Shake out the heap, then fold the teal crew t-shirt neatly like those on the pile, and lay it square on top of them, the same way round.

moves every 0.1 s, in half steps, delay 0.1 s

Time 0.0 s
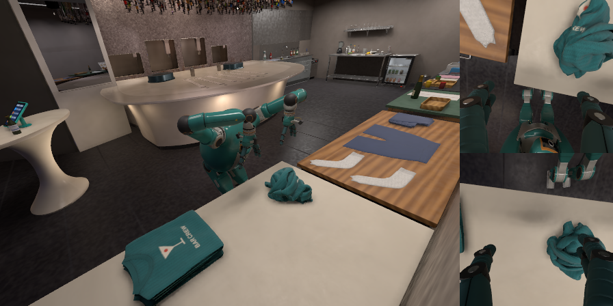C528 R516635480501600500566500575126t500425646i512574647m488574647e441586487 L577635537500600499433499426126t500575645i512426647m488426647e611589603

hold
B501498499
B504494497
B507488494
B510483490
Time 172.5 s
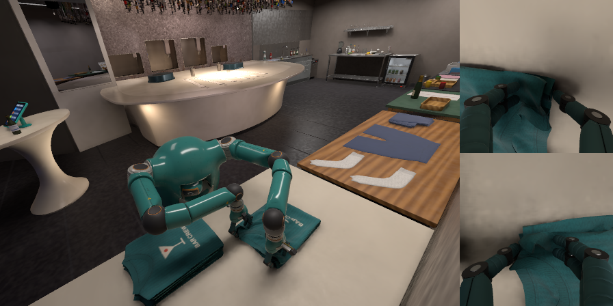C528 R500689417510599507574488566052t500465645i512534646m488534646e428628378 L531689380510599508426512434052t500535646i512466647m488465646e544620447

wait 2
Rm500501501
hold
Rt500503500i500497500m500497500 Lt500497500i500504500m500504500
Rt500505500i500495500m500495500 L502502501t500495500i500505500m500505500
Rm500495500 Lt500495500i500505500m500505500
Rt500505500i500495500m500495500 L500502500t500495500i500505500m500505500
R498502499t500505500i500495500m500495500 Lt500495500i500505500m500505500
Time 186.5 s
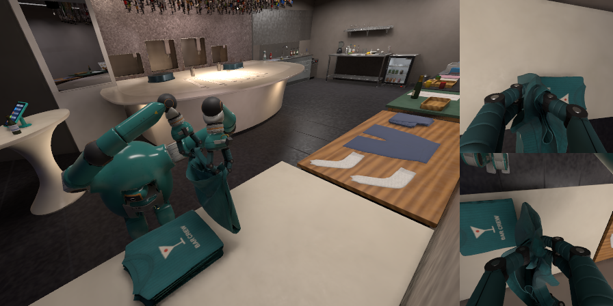C528 R454603445531595496577478560003t500493644i512513647m488514646e376580415 L482603406505593465419483444001t500507645i512489647m488488646e488591487

hold
hold
hold
hold
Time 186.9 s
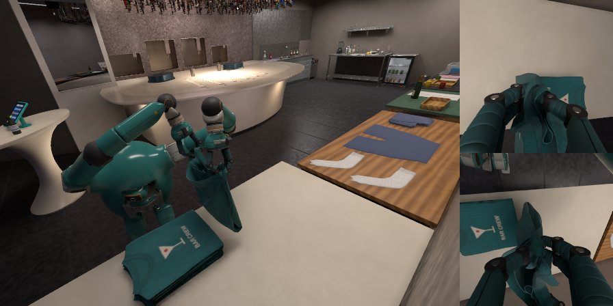C528 R453603445531595496577477560003t500493644i512513647m488514646e376580415 L482603406505593465419483444001t500507645i512489647m488488646e488591487

hold
hold
hold
hold
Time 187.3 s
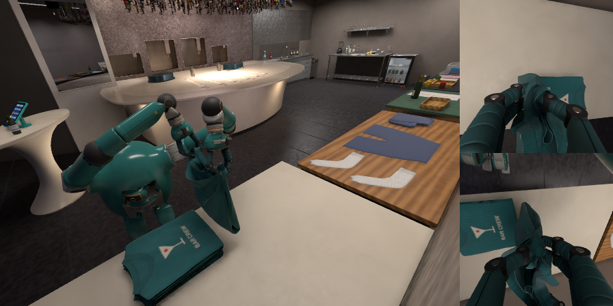C528 R453603445531595496577477560003t500493644i512513647m488514646e376580415 L482603406505593465419483444001t500507645i512489647m488488646e488591487

hold
hold
hold
hold
R492500494 L492500494
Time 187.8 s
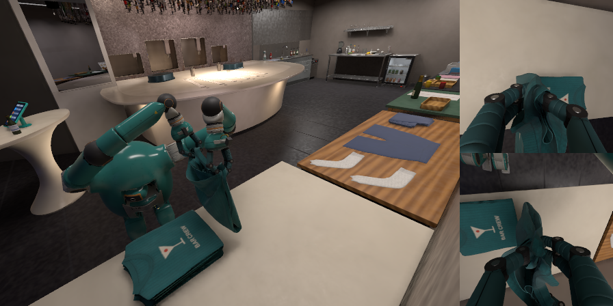C528 R453603445531595496577477560003t500493644i512513647m488514646e376580415 L482603406505593465419483444001t500507645i512489647m488488646e488590487

R481500487 L481500487
R469500480 L469500480
R463498475 L463498475499500502500
R461500474 L463498475
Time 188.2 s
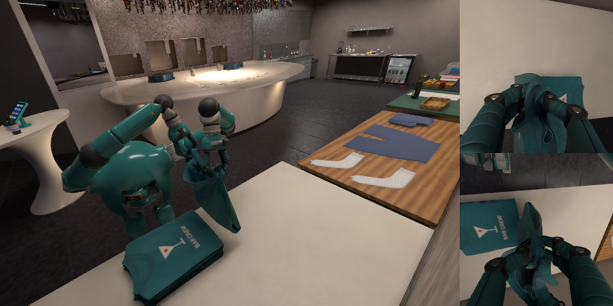C528 R449603442531595496577477560003t500493644i512513647m488514646e372580408 L477603403505593465419483444001t500507645i512489647m488488646e487590484

R463502475 L464500473
R466508474501500503500 L466508474502500501500
R467514475 L467516475504500502500
R471522476503500503500 L471524476505500502500
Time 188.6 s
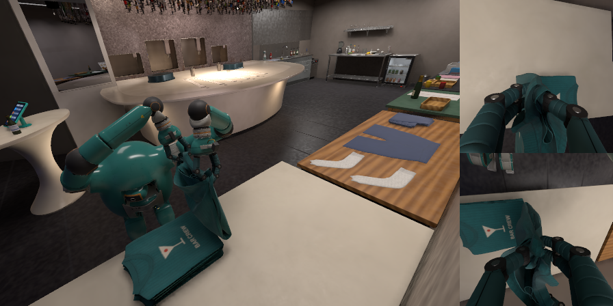C528 R441604436530595497577478560003t500493644i512513647m488514646e367582399 L469604397504594466419483444001t500507645i512489647m488488646e485589478

R474530480502500505500e480512467 L475530478
R476534481502500505500 L477534479504500502500
R478534481 L478534481504500500500
R478534481503500503500 L476534481504500500500
